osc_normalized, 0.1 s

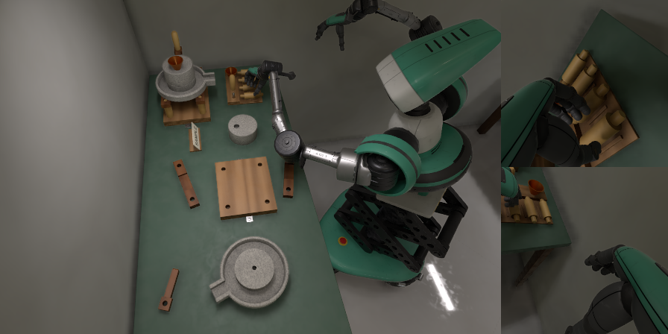R 557 -215 236, 0 0 -100, 100 0 0, 96, tips 15 -12 123, 21 106 124, 4 106 125, -13 107 122, -28 104 102. L 745 41 55, 23 25 -94, -72 69 0, 39, tips 15 -20 124, 21 -74 125, 4 -74 125, -12 -75 122, -28 -76 109. Base. Camera 89 850 976, 36 -43 -83, -77 -64 0

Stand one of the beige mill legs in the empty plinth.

[0.000, 0.000, 0.000, 0.000, 0.000, 0.000, -1.00, 0.000, 0.000, 0.000, 0.000, 0.000, 0.000, 0.000, 0.000, 0.000, 0.000, 0.000, 0.000, 0.000, 0.000, 0.000, -0.002, 0.002, -0.044, 0.000, 0.000, 0.000, 0.19, 0.000, 0.000, 0.000, 0.000, 0.000, 0.000, 0.000, 0.000, 0.000, 0.000, 0.000, 0.000, 0.000, 0.000, 0.000, 0.000, 0.000, 0.000]
